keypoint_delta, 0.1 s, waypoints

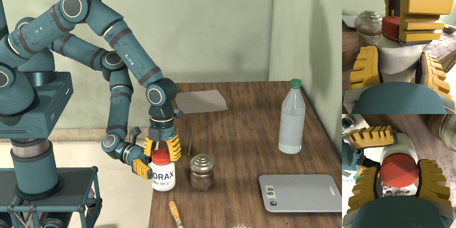R -54 715 1118, -4 100 -8, 91 0 -42, 55. L -69 766 1129, 75 0 -66, -66 0 -75, 57. Camera 824, -2 46 89, 100 4 0

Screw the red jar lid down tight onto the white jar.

R499508501510499498487500505 L501499496511502510496501498
